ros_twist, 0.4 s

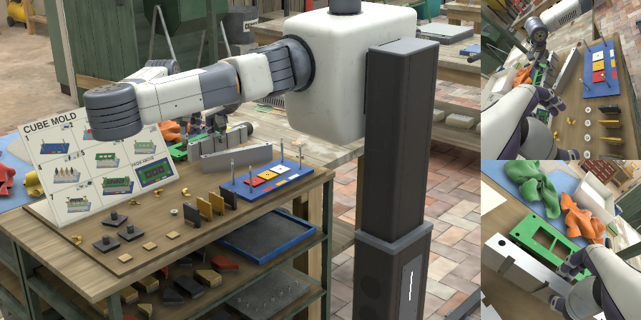R 656 -95 87, 0 0 -100, 100 2 0, 17, tips 15 30 124, 23 62 125, 5 62 126, -10 41 57, -21 41 53. L 387 210 262, 0 0 -100, -53 85 0, 61, tips 15 -9 125, 24 -85 126, 6 -84 126, -10 -40 66, -22 -39 60. Base. Camera -837 1092 861, 69 -59 -41, -67 -75 -4

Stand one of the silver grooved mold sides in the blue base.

right_twist: {linear: {x: -0.162, y: 0.006, z: 0.129}, angular: {x: 0.00, y: 0.00, z: 0.00}}
right_gripper: {position: 0.002}
right_thumb: {thumb_x: 0.000, thumb_y: 0.000, thumb_z: 0.000}
right_index: {index_x: 0.000, index_y: 0.000, index_z: 0.000}
right_middle: {middle_x: 0.000, middle_y: 0.000, middle_z: 0.000}
right_ring: {ring_x: -0.002, ring_y: 0.002, ring_z: -0.001}
right_little: {little_x: -0.001, little_y: 0.002, little_z: -0.005}
left_twist: {linear: {x: -0.001, y: 0.001, z: 0.001}, angular: {x: 0.02, y: -0.01, z: 0.00}}
left_gripper: {position: 0.061}
left_thumb: {thumb_x: 0.000, thumb_y: 0.000, thumb_z: 0.000}
left_index: {index_x: 0.000, index_y: 0.000, index_z: 0.000}
left_middle: {middle_x: 0.000, middle_y: 0.000, middle_z: 0.000}
left_ring: {ring_x: 0.000, ring_y: 0.000, ring_z: 0.000}
left_little: {little_x: 0.000, little_y: 0.000, little_z: 0.000}
cmd_vel: {linear: {x: 0.000, y: 0.000}, angular: {z: 0.000}}
